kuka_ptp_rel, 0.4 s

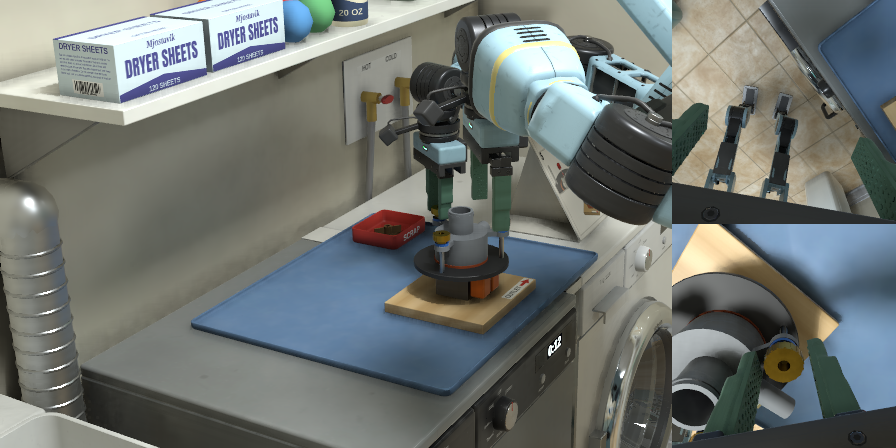R joints -26 101 58 111 -82 92 -162, 421 -442 153, 0 0 -100, 23 -97 0, 36. L joints 141 9 -84 86 -65 100 -99, 432 -20 306, 0 0 -100, 0 -100 0, 110. Torso joints 417. Base. Camera 735 1301 794, -8 -93 -35, -99 10 -5

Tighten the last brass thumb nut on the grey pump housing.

R: PTP_REL {A1 2.14, A2 0.42, A3 -2.56, A4 -0.06, A5 0.35, A6 -0.46, A7 35.80}
R: GRIP(0.1)
